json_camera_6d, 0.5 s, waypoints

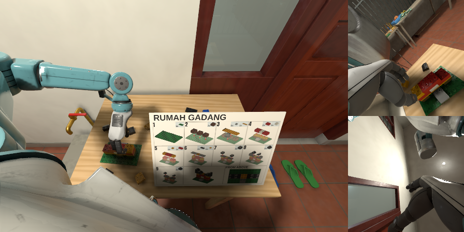R 355 43 166, 24 -94 26, -68 -35 -64, 96, tips 15 -12 123, 21 106 124, 4 106 125. L -188 98 520, 0 62 79, 8 -78 62, 45, tips 15 -17 124, 21 -77 125, 4 -77 125. Base. Head 29 52. Camera 586, 0 -62 -78
{"right": {"position": [0.355, 0.043, 0.166], "rotation": [-0.689, 0.021, 0.725, -0.683, -0.353, -0.639], "gripper": 0.096, "thumb": [0.015, -0.012, 0.123], "index": [0.021, 0.106, 0.124], "middle": [0.004, 0.106, 0.125]}, "left": {"position": [-0.188, 0.098, 0.520], "rotation": [-0.997, -0.062, 0.052, 0.081, -0.783, 0.616], "gripper": 0.045, "thumb": [0.015, -0.017, 0.124], "index": [0.021, -0.077, 0.125], "middle": [0.004, -0.077, 0.125]}, "base": [0.000, 0.000, 0.000], "head": [0.500, 0.899]}

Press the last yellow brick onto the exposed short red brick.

{"right": {"position": [0.355, 0.043, 0.166], "rotation": [-0.689, 0.021, 0.725, -0.683, -0.354, -0.639], "gripper": 0.096, "thumb": [0.015, -0.012, 0.123], "index": [0.021, 0.106, 0.124], "middle": [0.004, 0.106, 0.125]}, "left": {"position": [-0.188, 0.097, 0.519], "rotation": [-0.997, -0.063, 0.050, 0.081, -0.781, 0.619], "gripper": 0.045, "thumb": [0.015, -0.017, 0.124], "index": [0.022, -0.077, 0.125], "middle": [0.004, -0.077, 0.125]}, "base": [-0.008, 0.004, 0.000], "head": [0.500, 0.899]}
